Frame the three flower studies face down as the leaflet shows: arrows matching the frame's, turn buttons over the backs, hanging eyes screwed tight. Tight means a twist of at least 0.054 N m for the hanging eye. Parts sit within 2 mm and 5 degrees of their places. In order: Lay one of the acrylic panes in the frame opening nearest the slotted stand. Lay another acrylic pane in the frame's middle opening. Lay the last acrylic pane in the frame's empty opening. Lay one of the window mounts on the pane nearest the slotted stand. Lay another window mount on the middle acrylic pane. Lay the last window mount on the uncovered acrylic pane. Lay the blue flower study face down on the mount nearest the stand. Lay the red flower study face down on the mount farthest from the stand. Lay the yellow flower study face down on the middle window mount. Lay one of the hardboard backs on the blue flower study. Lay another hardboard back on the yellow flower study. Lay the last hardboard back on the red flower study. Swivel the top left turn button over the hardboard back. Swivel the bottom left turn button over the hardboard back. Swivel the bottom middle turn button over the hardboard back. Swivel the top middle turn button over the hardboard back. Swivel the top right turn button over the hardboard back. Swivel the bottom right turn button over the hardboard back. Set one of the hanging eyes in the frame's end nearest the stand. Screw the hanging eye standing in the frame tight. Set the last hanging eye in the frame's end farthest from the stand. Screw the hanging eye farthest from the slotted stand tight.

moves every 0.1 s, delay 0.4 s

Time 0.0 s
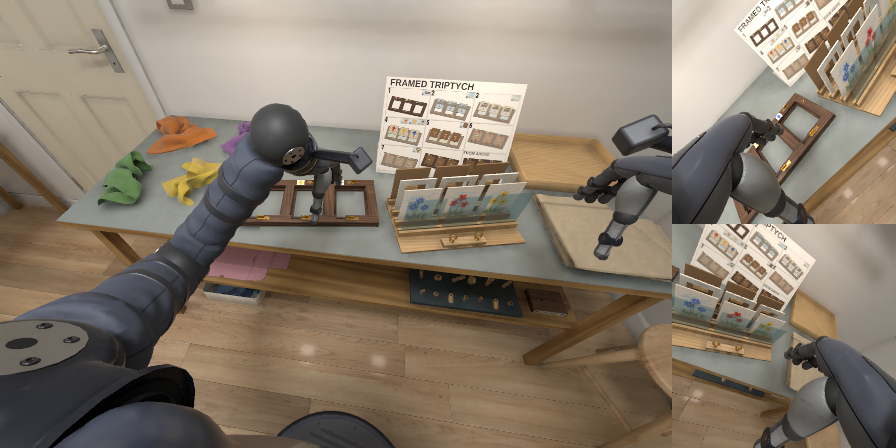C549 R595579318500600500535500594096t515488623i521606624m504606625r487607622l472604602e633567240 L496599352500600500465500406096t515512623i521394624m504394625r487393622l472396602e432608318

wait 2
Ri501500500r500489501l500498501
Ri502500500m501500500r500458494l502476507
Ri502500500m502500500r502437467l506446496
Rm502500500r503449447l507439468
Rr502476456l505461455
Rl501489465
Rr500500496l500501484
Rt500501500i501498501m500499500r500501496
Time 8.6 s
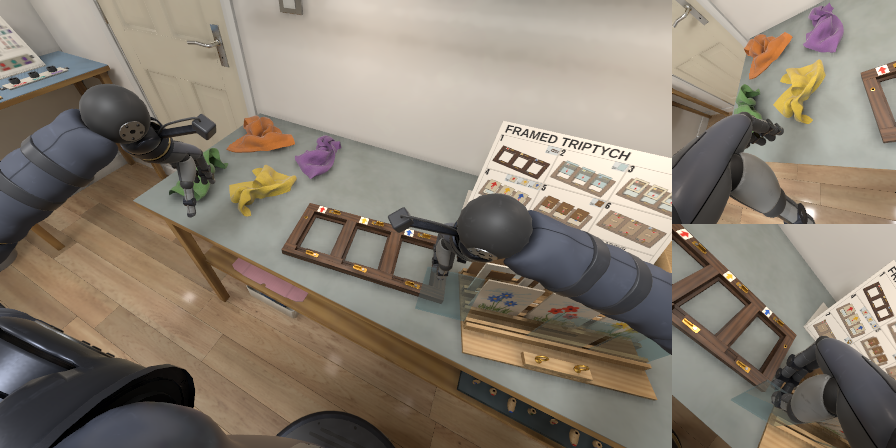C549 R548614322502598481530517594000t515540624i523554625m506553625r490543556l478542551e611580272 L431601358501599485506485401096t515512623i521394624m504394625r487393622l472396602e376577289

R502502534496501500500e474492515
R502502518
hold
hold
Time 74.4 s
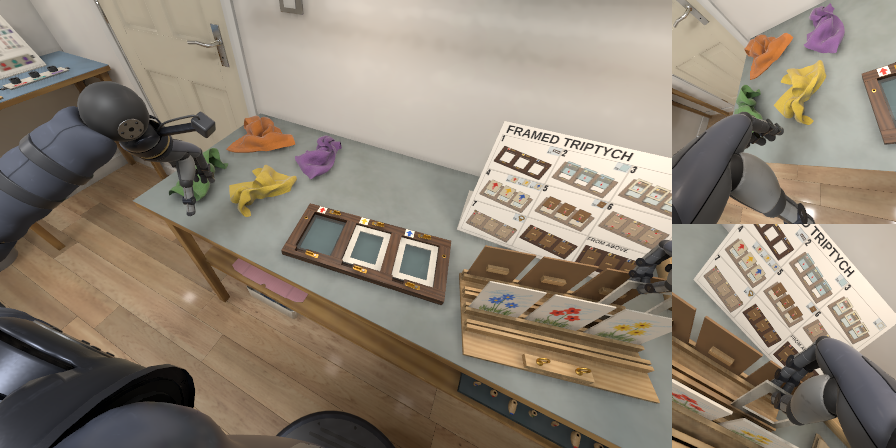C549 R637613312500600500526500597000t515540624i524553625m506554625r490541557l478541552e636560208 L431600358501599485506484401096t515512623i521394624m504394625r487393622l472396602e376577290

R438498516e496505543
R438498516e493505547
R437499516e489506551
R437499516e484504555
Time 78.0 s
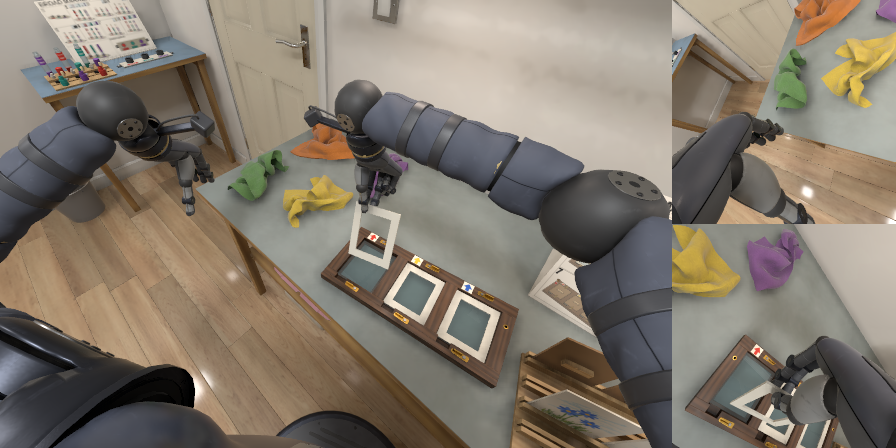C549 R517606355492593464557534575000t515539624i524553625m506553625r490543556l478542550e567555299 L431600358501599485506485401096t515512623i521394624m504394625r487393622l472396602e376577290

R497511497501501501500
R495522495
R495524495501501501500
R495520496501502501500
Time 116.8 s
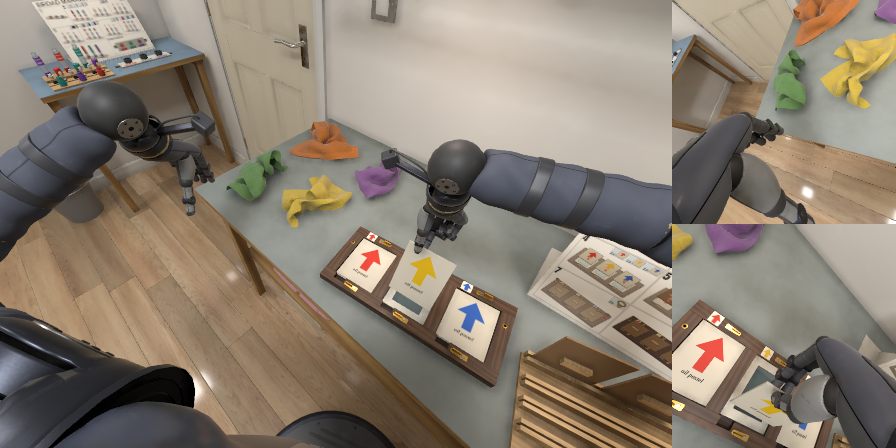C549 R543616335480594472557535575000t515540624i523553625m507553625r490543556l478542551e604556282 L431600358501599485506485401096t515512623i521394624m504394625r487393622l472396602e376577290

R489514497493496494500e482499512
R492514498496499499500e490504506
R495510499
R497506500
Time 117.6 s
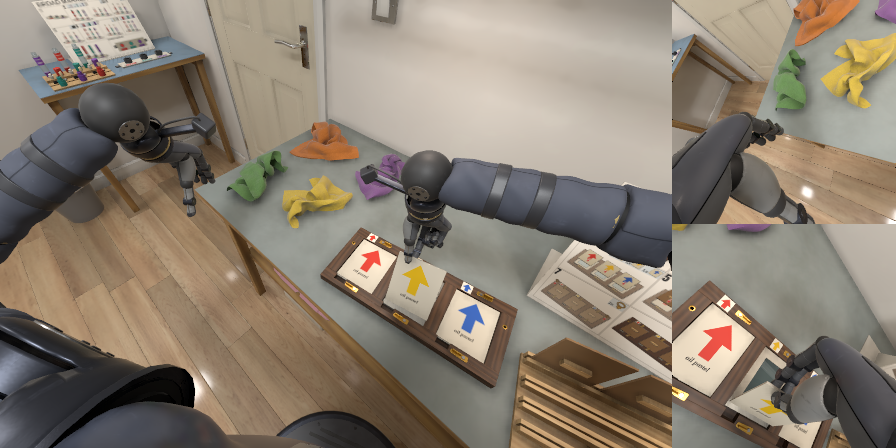C549 R539623334488592462556538574000t515540624i523553625m507553625r490543556l478542551e597558287 L431601358501599484506484401096t515512623i521394624m504394625r487393622l472396602e377577289

R506501491504503506500
R506502490504503505500
R504503493501502504500
R502504497497501503500t502510496i499495498m499496498
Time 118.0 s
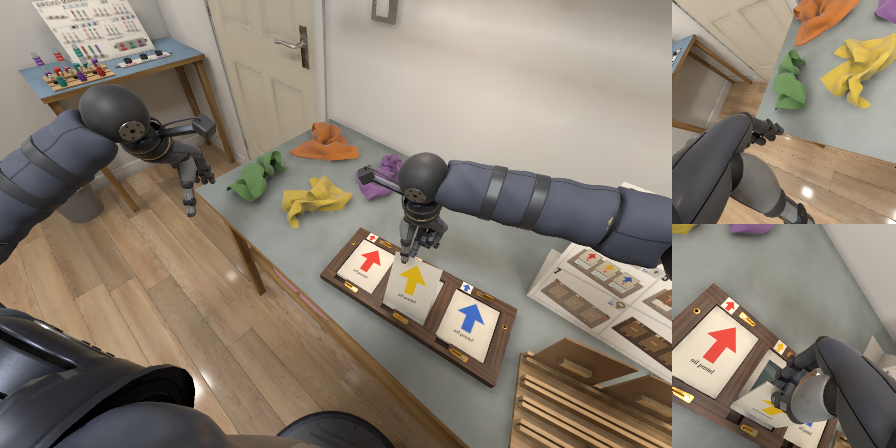C549 R538624334486592464556538574000t515540624i523553625m507553624r490543556l478542551e598559287 L431601358501599484506484401096t515512623i521394624m504394625r487393622l472396602e377577289

R503506502494500504500t501503499i500498499m500499499
R505508505493500505500t500499500i500501500m500501500
R506508505493500505500t500498500i500503500m500502500
R506506505494499504500t500497500i500504500m500503500
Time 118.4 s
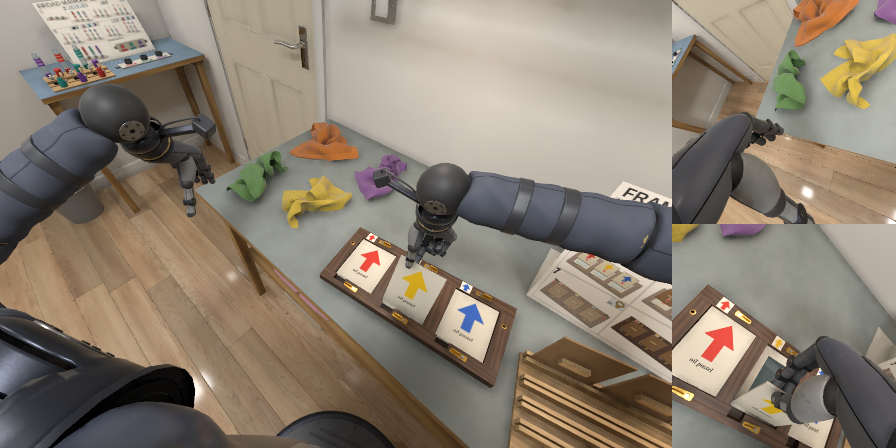C549 R540624331478592469556538573000t515540624i523553625m507553624r490543556l478542551e604561283 L431601358501599485506485401096t515512623i521394624m504394625r487393622l472396602e376577289

R505506505498499503500t500496500i500505500m500504500
R504506505501499501500t500496500i500505500m500505500r500498502l500499502
R506511508502499500500t500491500i500509500m500510501r500499504
R508518511t500496500i500504500m500505501r500497505l501498505
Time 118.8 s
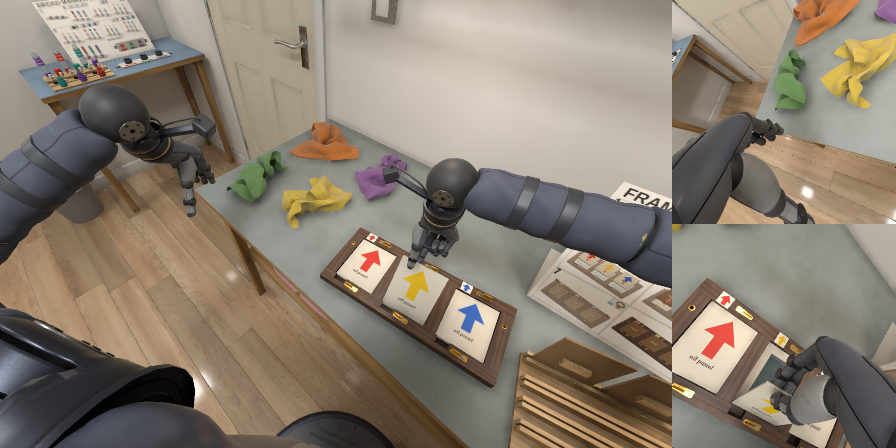C549 R542626332472588461554548569002t515538624i523554625m506555624r490543556l478542551e604563282 L431601358501599484506484401096t515512623i521394624m504394625r487393622l472396602e376577289

R509523511t500492500i500508500m500508500r500499506l501499503e496509502
R508525510m500505500l501498504e496508502
R506527509503500498500r500501504
R505528508505500497500r500500502l500499503
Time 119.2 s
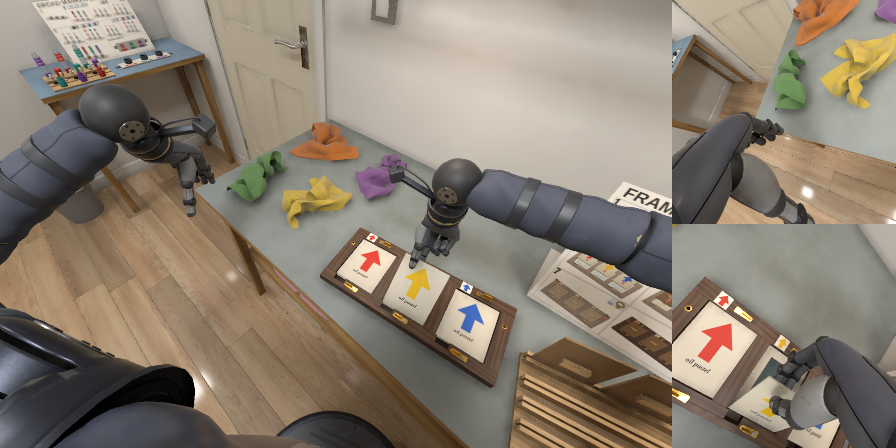C549 R544630335470586459551550570014t515533624i523561625m506561624r490542558l478541552e604566282 L431601358501599485506484401096t515512623i521394624m504394625r487393622l472396602e376577289

R506518507504500497500r500500502
R507506508503500498500
R506500509503500498500l500500501
R506501509t500502500i500498500m500498500
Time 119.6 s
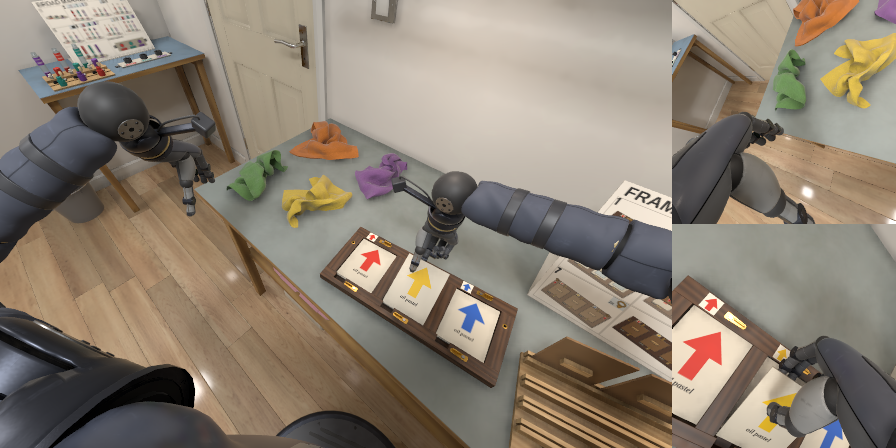C549 R547638339471587459551550570028t515526624i523568625m506568625r490540563l479539557e603569282 L431600358501599484506484401096t515512623i521394624m504394625r487393622l472396602e376577289

R504501506t500504500i500499500m500499500
R501502502501500500500t500502500i500498500m500497500
R497501496m500499500
R495502489t500503499m500498499
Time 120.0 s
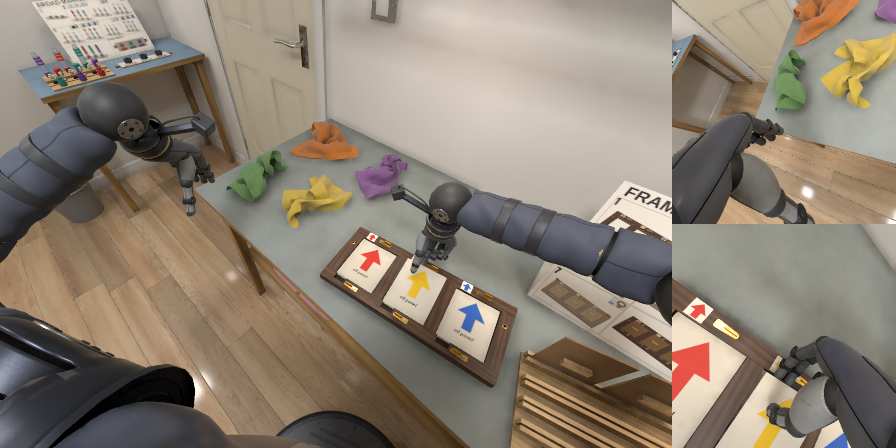C549 R550645343475590465553544573029t515525624i523569625m506569625r490541566l478539559e602571283 L431600358501599484506484401096t515512623i521394624m504394625r487393622l472396602e376577289

R495503477502500498500t500502500i500498500m500498500
R498504468504500497500t500502500i500499500m500499500
R500503476t500506499i500497500m500497500r500500498l501501498e511498492
R500501491501500499500t500499500i500501500m500500501r500499500l501500500
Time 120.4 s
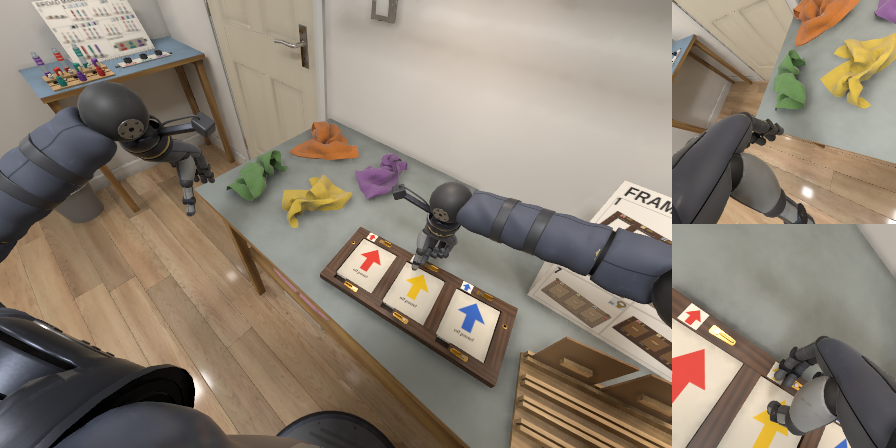C549 R551646344475591466553542573025t515527624i523567625m506567625r490541566l478539559e601572283 L431600358501599484506484401096t515512623i521394624m504394625r487393622l472396602e376577289

Rt500504499i500498500m500498500r500500499l501500499
Rt500497501i500499500m500500501r500500501l500500501
R501498499t500502500m500498499
R507489495t500497501m500501500r500500501
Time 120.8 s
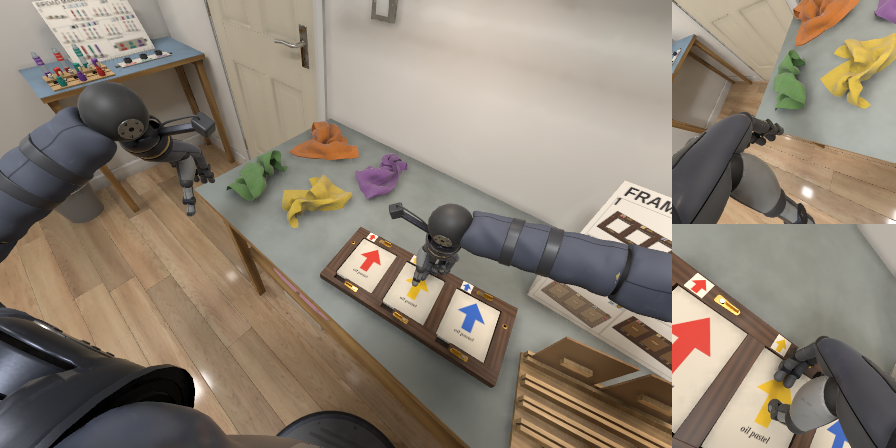C549 R550647335478592469554538575021t515530624i523566625m506565625r490541566l478539559e606572279 L431600358501599484506484401096t515512623i521394624m504394625r487393622l472396602e376577289

R515478492502499499500
R527465496508494496500
R537455501514489492500
R542451505518486490500e531468469
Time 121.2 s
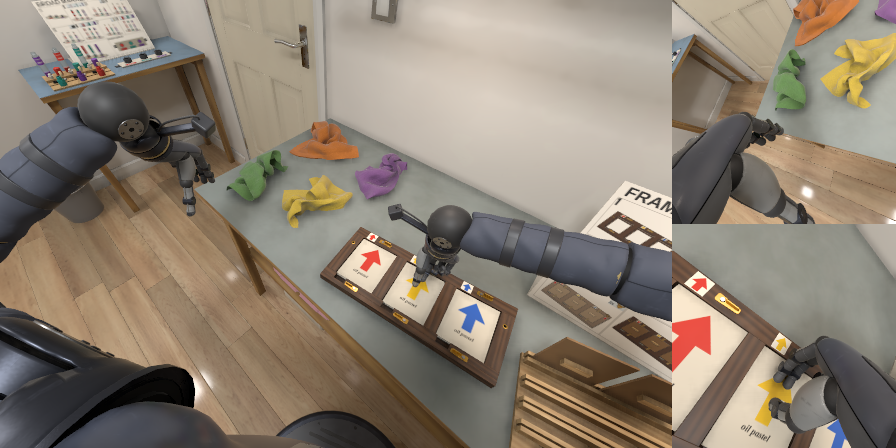C549 R550647334478593469555538575018t515531624i523564625m506564625r490540565l479539559e606571279 L431600358501599484506484401096t515512623i521394624m504394625r487393622l472396602e377577289

R543450506519485490500
R544451506520485491500
R542453505520486492500
R534464504515489494500
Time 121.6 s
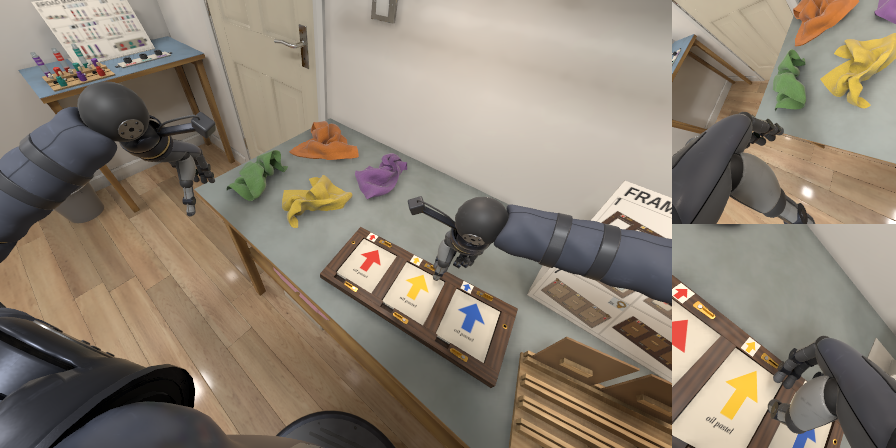C549 R560633333486597479550525583020t515529624i523564625m506565625r490540566l479539559e616563271 L431600358501599484506484401096t515512623i521394624m504394625r487393622l472396602e376577289

R522476503510493497500
R510488502505496499500
R503497501502499499500
hold
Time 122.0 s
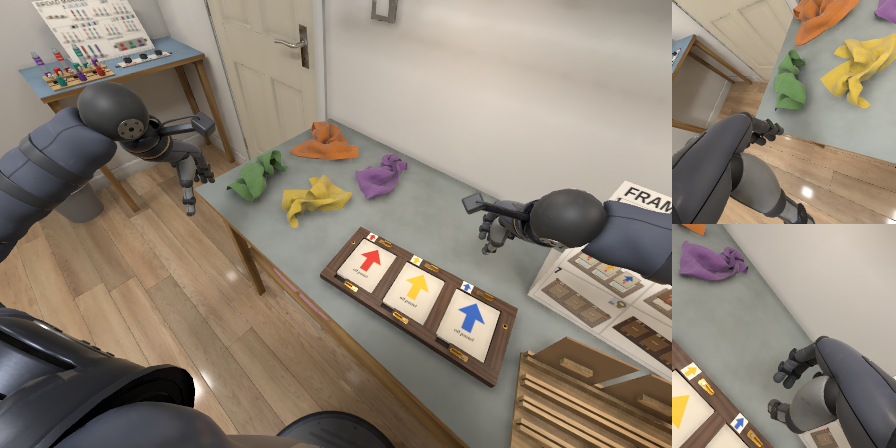C549 R577615336501600503534497594020t515529624i523564625m506565625r490540566l479539559e629554253 L431600358501599484506484401096t515512623i521394624m504394625r487393622l472396602e376577289

hold
hold
hold
hold
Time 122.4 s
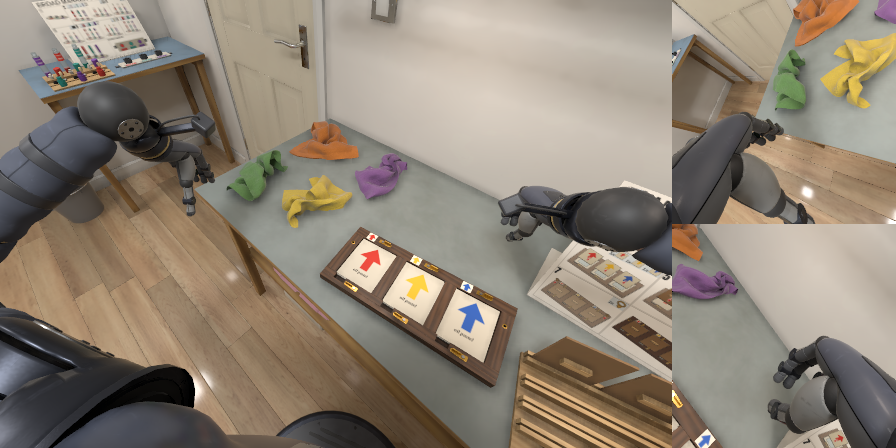C549 R586605338505598517524483595020t515529624i523564625m506565625r490540566l479539559e632553246 L431600358501599484506484401096t515512623i521394624m504394625r487393622l472396602e376577289

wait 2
B497500496
B489500482
R501500498 B478501465
L502498497 B468501454
R501498495 B463501451
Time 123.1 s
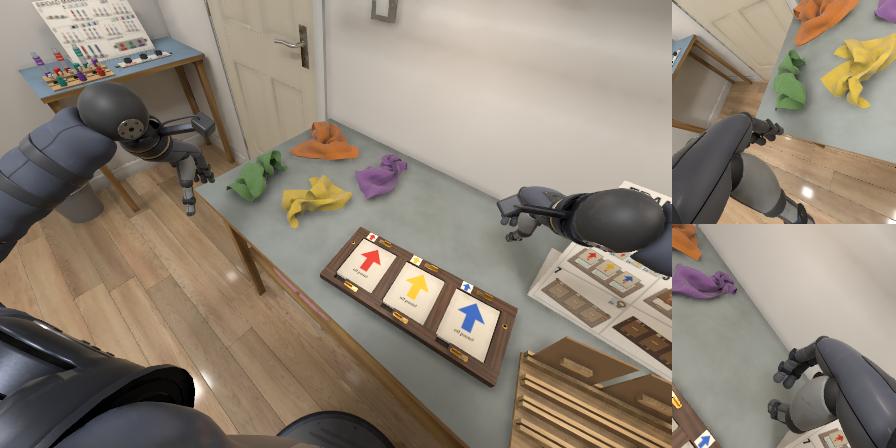C549 R586606338505598517525483595020t515529624i523564625m506565625r490540566l479539559e632553246 L431600358501599484506484401096t515512623i521394624m504394625r487393622l472396602e376577289

R499498497 B462501449
B466501452
B475500464
R500501502 B487499482
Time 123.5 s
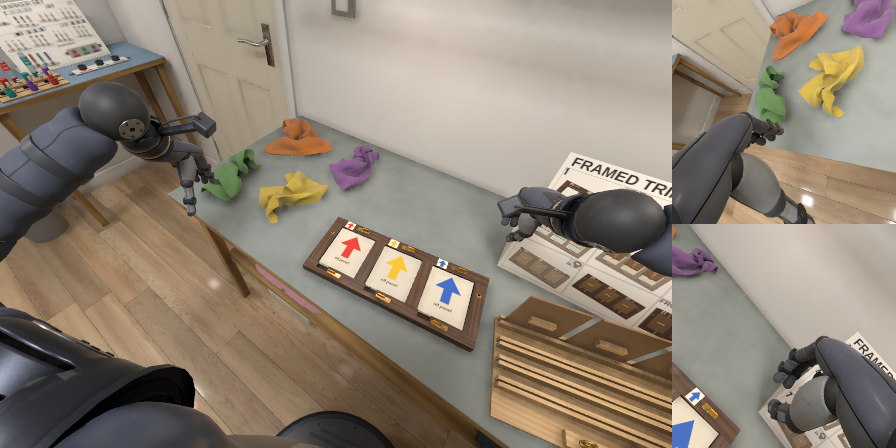C549 R586606337505599516525483595020t515529624i523564625m506565625r490540566l479539559e631553245 L431600357501599484506484401096t515512623i521394624m504394625r487393622l472396602e376577289

L499501502
R498502504 L498502503
hold
hold
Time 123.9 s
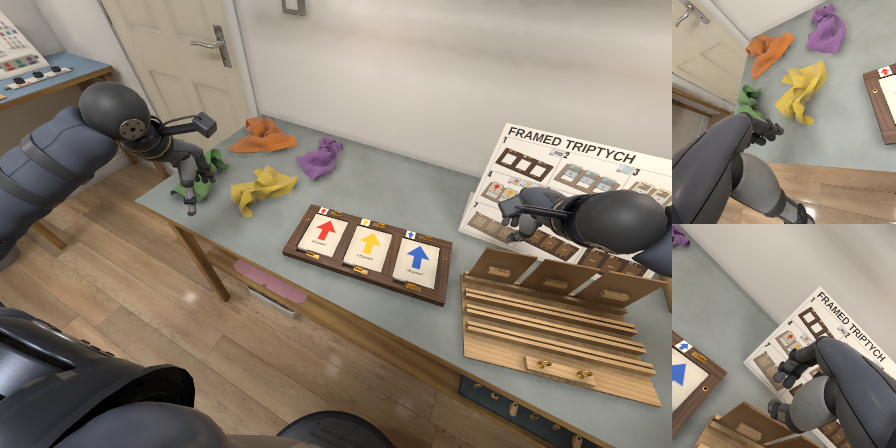C549 R586605338505598517525482595020t515529624i523564625m506565625r490540566l479539559e632553248 L431600358501599485506485401096t515512623i521394624m504394625r487393622l472396602e376577291

hold
hold
hold
hold
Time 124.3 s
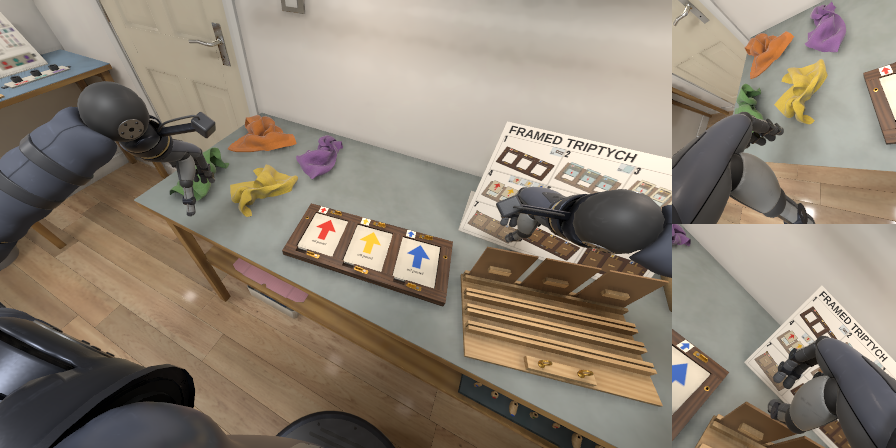C549 R586606337505598517525483595020t515529624i523564625m506565625r490540566l479539559e632553245 L431600358501599484506484401096t515512623i521394624m504394625r487393622l472396602e377577289

hold
hold
R501511499t500501500i500501500 B500500500
R502524499t500506499i500499500m500498499r500500499l500500499
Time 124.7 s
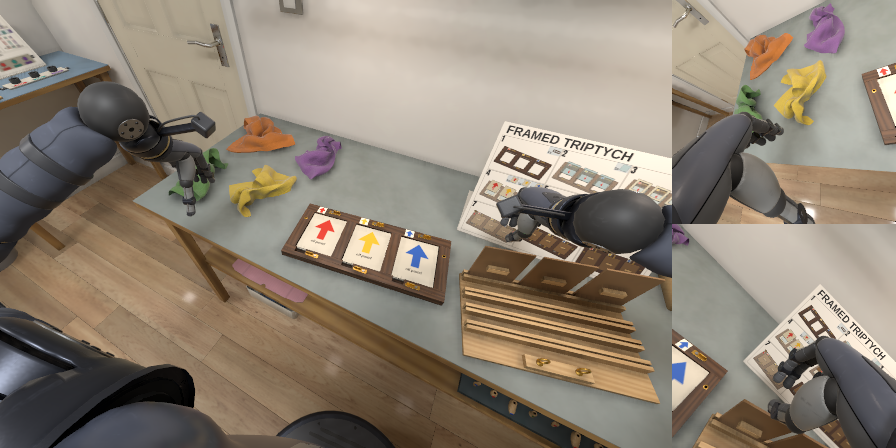C549 R586606337505598517525483595020t515529624i523564625m506565625r490540566l479539559e632553246 L431600358501599484506484401096t515512623i521394624m504394625r487393622l472396602e376577289

R502533498t500503500i500498500m500497500r500500501l500500501
R502533498t500503499i500499500m500499500r499500500l501500500
R501526499t500507498i500497499m500497499r500500498l500500499
R500516499t500503500i500496500m500496500r500499500l501500500
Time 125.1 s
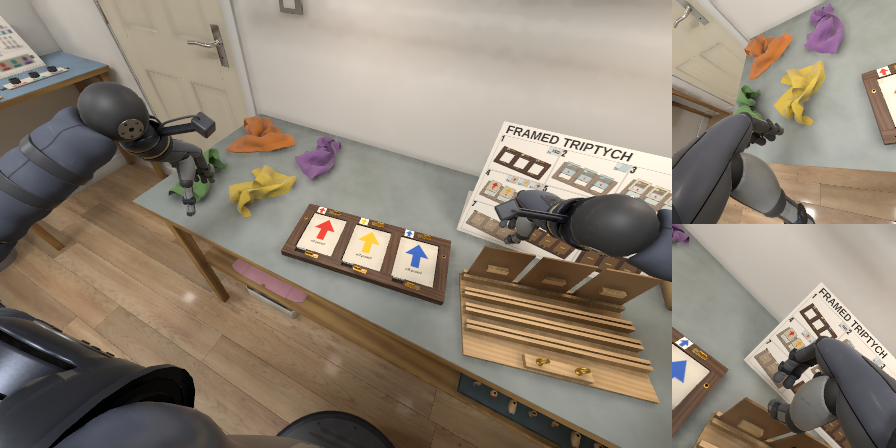C549 R586607338505598517525482595020t515529624i523564625m506565625r490540566l479539559e632554246 L431600358501599485506485401096t515512623i521394624m504394625r487393622l472396602e376577290

R500507500i500497501r500500501l500500501
Ri500498501m500497501l500500501
Rt500502501i500496500m500496500
Ri500494500m500495500
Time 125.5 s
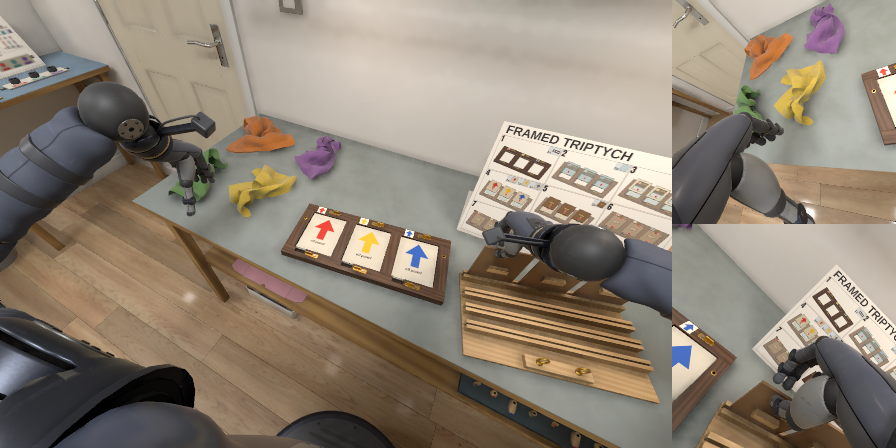C549 R586621337505598517525483595013t515535623i523562625m506562625r490540565l479539559e631561246 L431600358501599484506484401096t515512623i521394624m504394625r487393622l472396602e376577289

Rt500504500m500495500
Rt500505500i500495500m500495500
Rt500504499i500498499m500499499
Rt501509497i499496498m499497498r500500498l500500498
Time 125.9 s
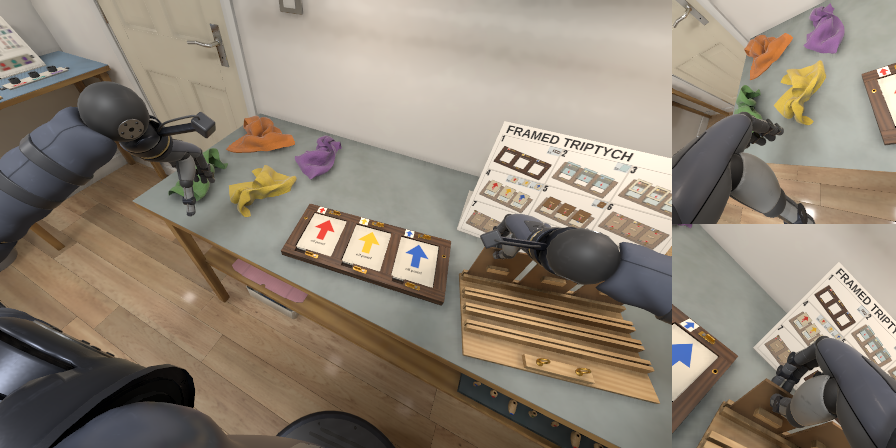C549 R586622337505598517525483595005t515537624i524557625m506557625r490540566l479539560e631562246 L431600358501599484506484401096t515512623i521394624m504394625r487393622l472396602e376577289

Rt501514494i498494497m499495496r500500497l501500497
Rt501514494m499494496r500500497
Rt501514495i499492497m500493497r500500497l501501497
Rr500500497
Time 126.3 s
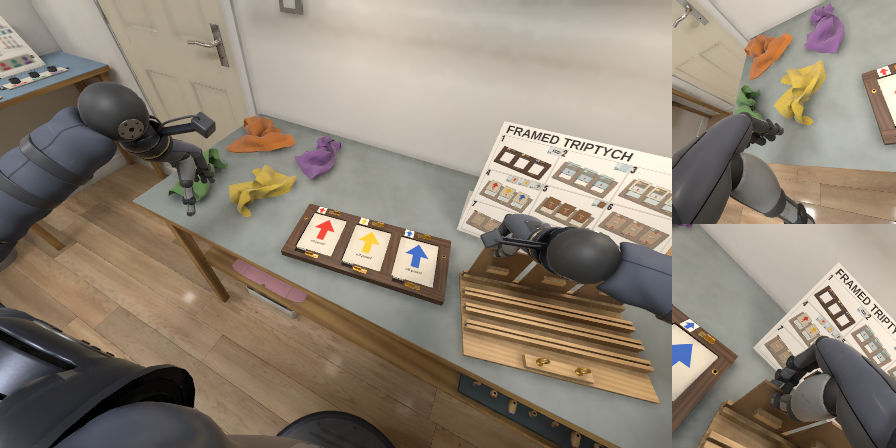C549 R586622337505598517525482595001t515538625i524554626m507554626r490540566l478539560e631562246 L431600358501599484506484401096t515512623i521394624m504394625r487393622l472396602e376577289

Rr500500497l501500498
Rr500500497l500500498
hold
Rr500501497l500500498
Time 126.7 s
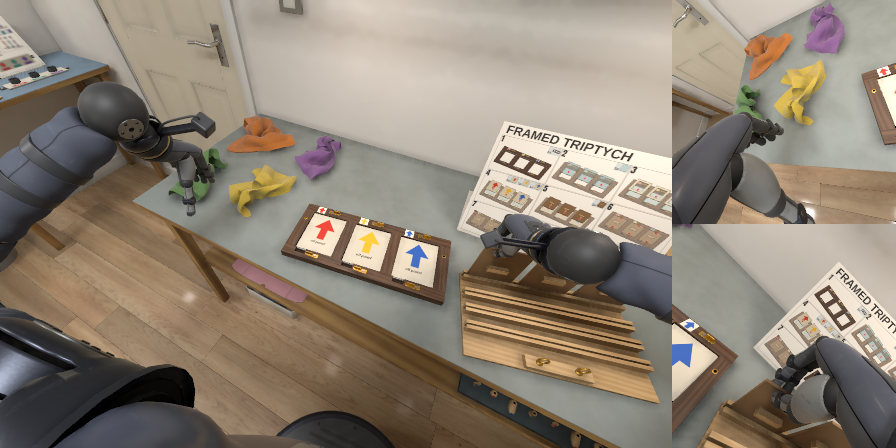C549 R586622337505598517525483595000t515540624i524554625m506554625r490540562l479540556e631562246 L431600358501599484506484401096t515512623i521394624m504394625r487393622l472396602e376577289

R500496499e500493501
R500488500r500501498l500501498e502491498
R500479500e502489497
R499473498
R491476500497501500500t502514495r500501499l500501499
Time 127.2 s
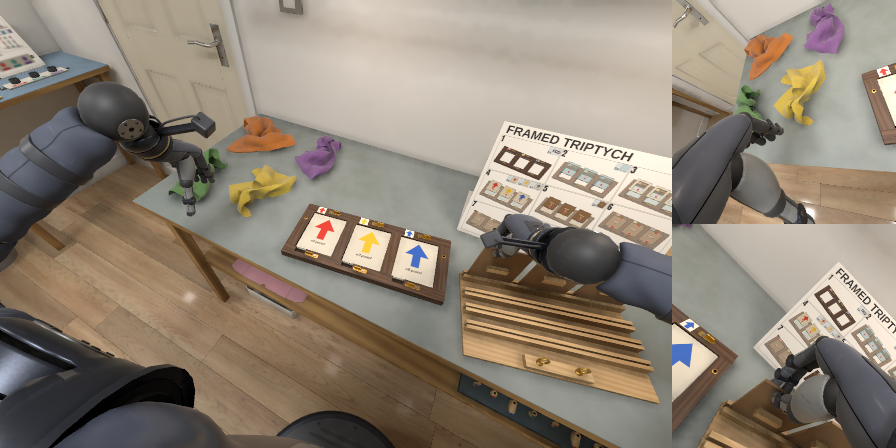C549 R587622337505598517525483595000t515539624i525553625m507554625r490540558l479540553e631561246 L431600358501599484506484401096t515512623i521394624m504394625r487393622l472396602e376577289

R476487505491502500500
R460499516484503500500
R448505528479504500500r499502499e456488570
R442508535476505500500
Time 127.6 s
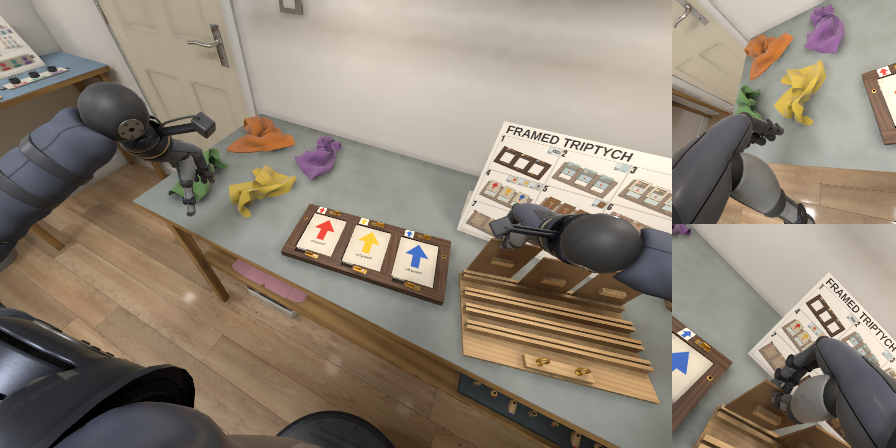C549 R586613336505599517525483595000t515539624i525553625m507554625r490541557l478541552e632557245 L431600358501599484506484401096t515512623i521394624m504394625r487393622l472396602e376577289

R440508537476505500500
R447507531479504501500
R461506522485503501500
R479503513492502501500
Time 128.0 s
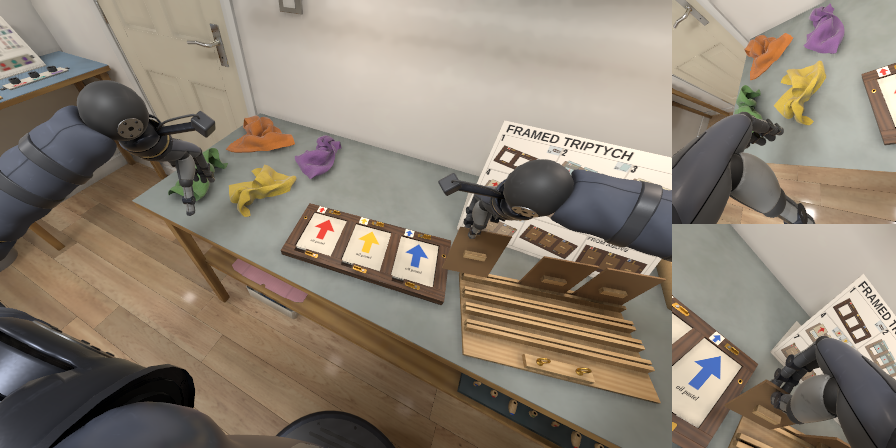C549 R568612344504600491530507595000t516539624i525553625m507554625r490543556l478542551e621552265 L431599358500599485506485401096t515512623i521394624m504394625r487393622l472396602e376576290

R492501505
hold
hold
hold
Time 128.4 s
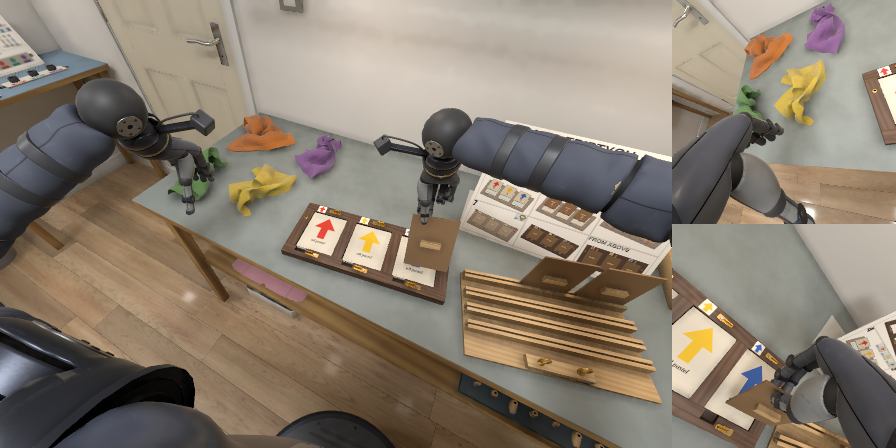C549 R550615354502594465535532588000t516539624i525553625m507554625r490543556l478542551e595553289 L431599358501599484506484401096t515512623i521394624m504394625r487393622l472396602e377576289

R496505496500500498500
R492511492500501496500e494499503
R491513492499501497500
R493512495499500499500
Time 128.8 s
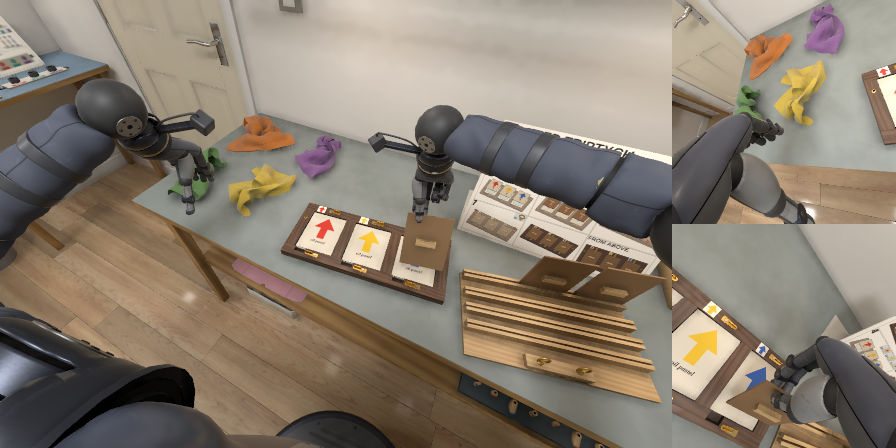C549 R547615355501593463535534587000t516539624i525553625m507554625r490543556l478542551e591554291 L431599358501599485506485401096t515512623i521394624m504394625r487393622l472396602e376576290

R496509498
R496505500
R496502500500500501500
R496501500500501502500
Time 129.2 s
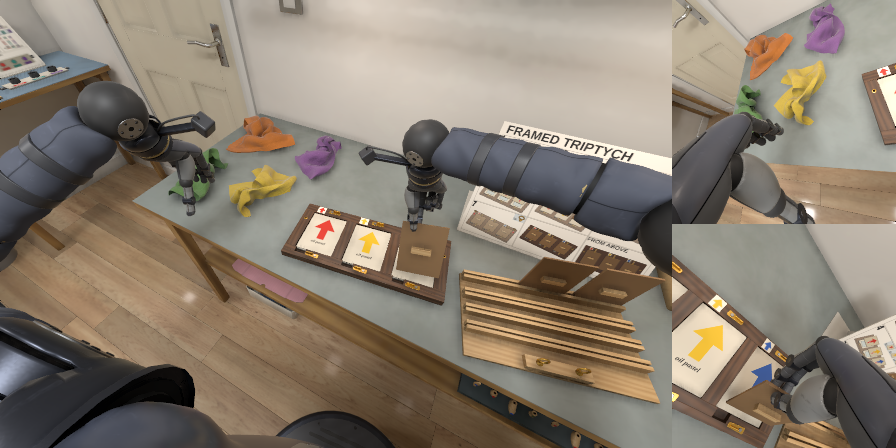C549 R544620353504592462537534587000t516539624i525553625m507554625r490543556l478542551e589555292 L431600358501599484506484401096t515512623i521394624m504394625r487393622l472396602e376577290

R500500499501502503500
R505500496502502505500
R508501493502503507500
R509501492502503507500
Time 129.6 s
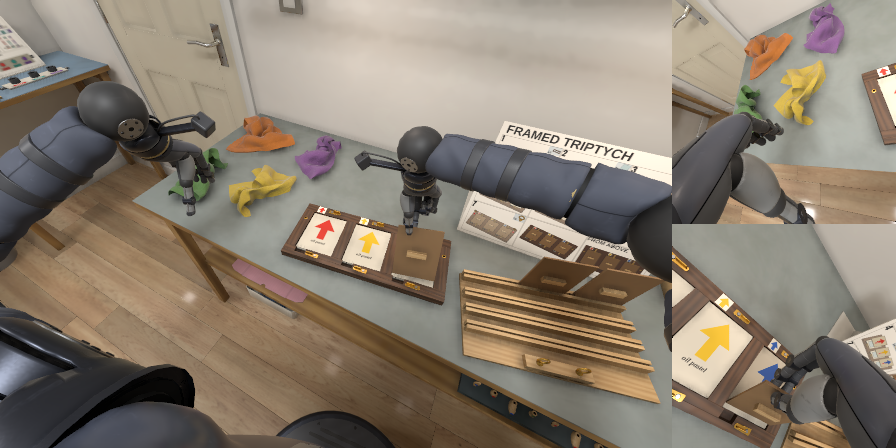C549 R543622353504592462536534587000t516539624i525553625m507554625r490543556l478542551e588556292 L431600358501599484506484401096t515512623i521394624m504394625r487393622l472396602e376577289

R506502495499502504500i498494498m499493496
R504503499497501503500t502511496i498495498m499494497
R503504504494500502500t501504499i499498499m500498499
R505505507492500503500t500499500i500501500m500501500
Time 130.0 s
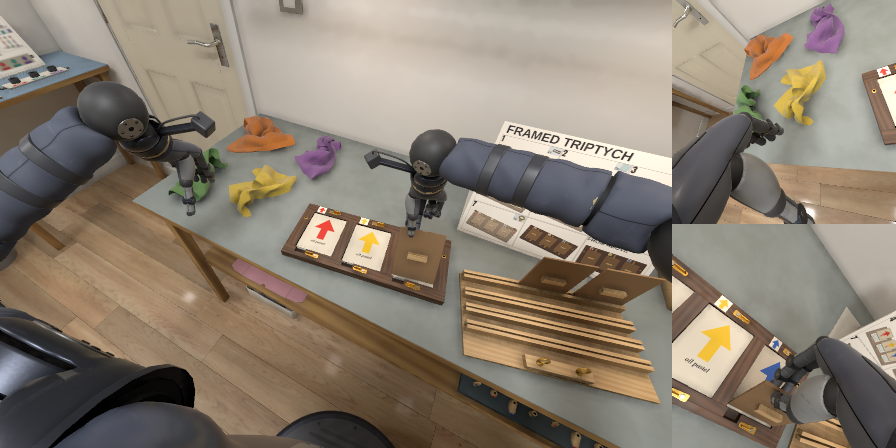C549 R544623351495593464537535586000t516539624i525553625m507554625r490543556l478542551e593557290 L431600358501599484506484401096t515512623i521394624m504394625r487393622l472396602e376577289

R504506507492500503500t500498500i501502500m500502500
R504506506493500503500t500497500i501504500m500504500
R504506506497499505500t500496500i500504500m500504500
R504507506501499506500i500504500m500504500r500499502l500499501
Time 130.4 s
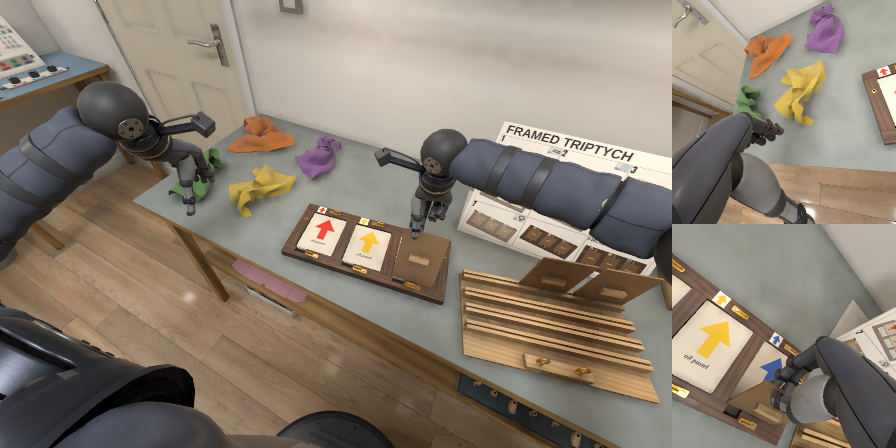C549 R546624351490591459536541583000t516538625i524553625m507554625r490543556l478542551e595559288 L431600358501599484506484401096t515512623i521394624m504394625r487393622l472396602e376577290

R505512509502499504500t500491500i499510500m500509500r501496504l501497503
R506517512t500497500i499504500m500504500r500498506l501498505
R505522514t500492500i499509500m500508500r500499503
R504525513r500500502l500500502e486510505
